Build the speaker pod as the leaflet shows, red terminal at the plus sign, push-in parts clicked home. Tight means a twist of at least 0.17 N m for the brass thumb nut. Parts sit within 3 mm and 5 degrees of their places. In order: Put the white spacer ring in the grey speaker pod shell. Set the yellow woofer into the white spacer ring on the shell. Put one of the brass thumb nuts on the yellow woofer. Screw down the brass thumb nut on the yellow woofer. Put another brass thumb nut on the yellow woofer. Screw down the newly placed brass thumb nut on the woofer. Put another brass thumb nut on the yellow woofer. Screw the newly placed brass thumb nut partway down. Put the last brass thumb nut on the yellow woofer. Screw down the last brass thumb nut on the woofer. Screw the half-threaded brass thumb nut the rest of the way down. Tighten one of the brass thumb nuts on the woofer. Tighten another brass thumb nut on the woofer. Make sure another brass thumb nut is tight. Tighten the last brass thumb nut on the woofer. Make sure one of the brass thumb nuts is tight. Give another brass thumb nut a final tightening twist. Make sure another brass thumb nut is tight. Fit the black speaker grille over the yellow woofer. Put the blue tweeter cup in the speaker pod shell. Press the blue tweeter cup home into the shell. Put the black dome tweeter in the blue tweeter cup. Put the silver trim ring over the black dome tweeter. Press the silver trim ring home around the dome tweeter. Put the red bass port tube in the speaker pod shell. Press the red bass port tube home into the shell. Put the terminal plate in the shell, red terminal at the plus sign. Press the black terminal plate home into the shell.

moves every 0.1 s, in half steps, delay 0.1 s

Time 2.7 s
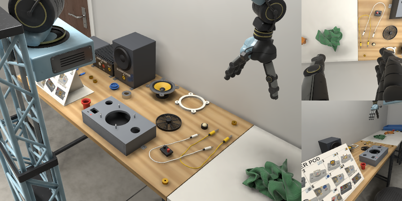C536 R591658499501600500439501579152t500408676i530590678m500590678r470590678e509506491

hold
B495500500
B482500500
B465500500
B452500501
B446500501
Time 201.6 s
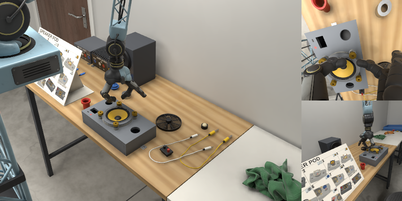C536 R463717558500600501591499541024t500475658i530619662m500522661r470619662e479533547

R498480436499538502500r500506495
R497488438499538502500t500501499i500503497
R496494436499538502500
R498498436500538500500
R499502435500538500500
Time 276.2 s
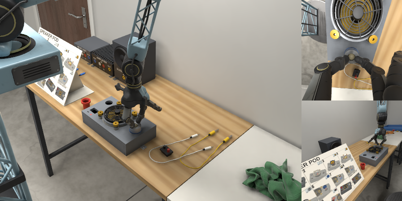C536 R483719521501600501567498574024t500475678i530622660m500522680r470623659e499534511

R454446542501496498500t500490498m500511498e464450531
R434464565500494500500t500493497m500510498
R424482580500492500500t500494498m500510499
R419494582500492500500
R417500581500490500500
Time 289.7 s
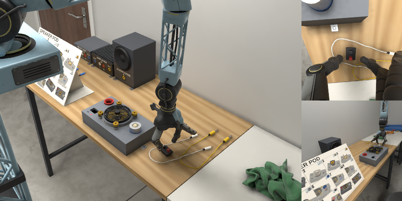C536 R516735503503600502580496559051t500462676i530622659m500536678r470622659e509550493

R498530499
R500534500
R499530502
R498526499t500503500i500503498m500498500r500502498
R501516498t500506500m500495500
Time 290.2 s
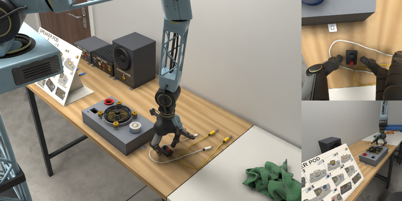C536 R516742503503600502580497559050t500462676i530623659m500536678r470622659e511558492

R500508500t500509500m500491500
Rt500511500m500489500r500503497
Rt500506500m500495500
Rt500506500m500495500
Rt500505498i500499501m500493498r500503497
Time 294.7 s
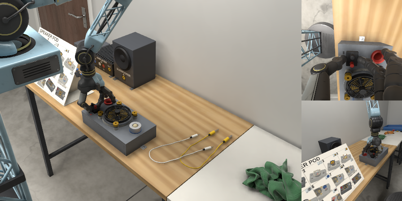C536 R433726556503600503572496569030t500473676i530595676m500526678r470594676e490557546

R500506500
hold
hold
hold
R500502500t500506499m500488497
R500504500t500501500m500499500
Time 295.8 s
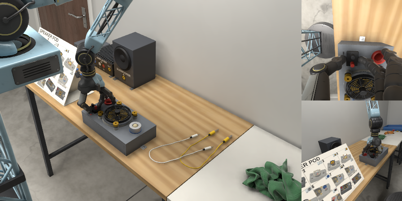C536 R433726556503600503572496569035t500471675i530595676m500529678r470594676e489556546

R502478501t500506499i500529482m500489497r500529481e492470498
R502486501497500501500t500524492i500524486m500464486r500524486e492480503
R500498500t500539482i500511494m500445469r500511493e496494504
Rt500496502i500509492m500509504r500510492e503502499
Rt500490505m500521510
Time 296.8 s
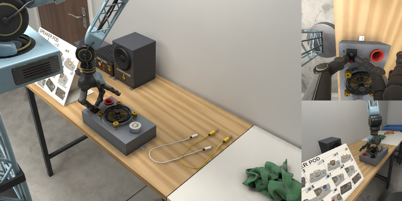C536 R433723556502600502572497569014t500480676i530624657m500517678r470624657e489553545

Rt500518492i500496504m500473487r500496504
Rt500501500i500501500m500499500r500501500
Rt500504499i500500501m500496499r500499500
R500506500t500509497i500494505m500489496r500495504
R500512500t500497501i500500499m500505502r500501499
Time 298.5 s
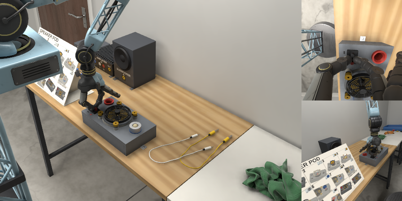C536 R433725556502600501572498569001t500488673i530625657m500513677r470624657e488555547

R504528502t500485508
R502512501t500482507m500509505
R503490499t500481507m500510504
R502466496t500481506m500511504
R501444489t500484502m500509500
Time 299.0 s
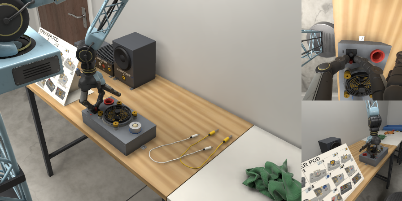C536 R434723556502600501572498569023t500473680i530625657m500520681r470624657e487551546

R504430484t500498497m500505497
R508424479499500502500t500500496m500506497e485412468
R513422475t500499496m500508498
R513422473t500494498m500510499
R512430472499500502500t500491499m500511500
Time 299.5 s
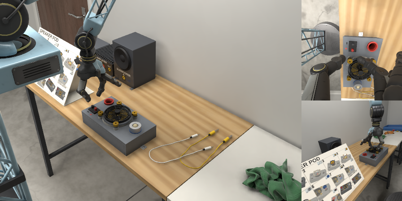C536 R436704551501600502572498569038t500468676i530625657m500530678r470624657e483529538

R511438474496500503500t500492500
R509458478m500505500
R508480484
R503496490
hold
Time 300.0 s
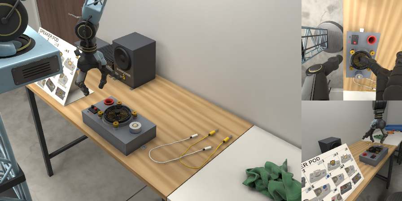C536 R438694546500600500572500569054t500461676i530625657m500538678r470624657e477516534

hold
R500502500
hold
hold
hold
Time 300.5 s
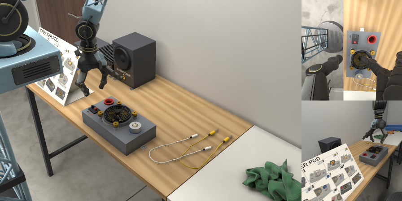C536 R438694546500600500572500569054t500460676i530625657m500538678r470624657e477516534

hold
hold
hold
hold
hold
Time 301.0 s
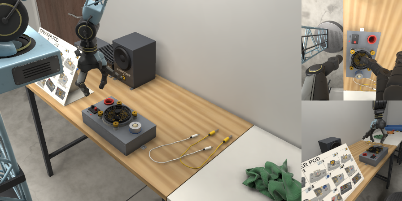C536 R438694546500600500572500569054t500460676i530625657m500538678r470624657e477517534

hold
hold
hold
hold
hold
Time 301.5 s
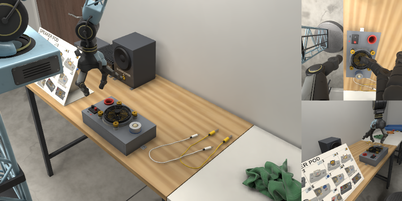C536 R438694546500600500572500569054t500460676i530625657m500538678r470624657e477517534

done
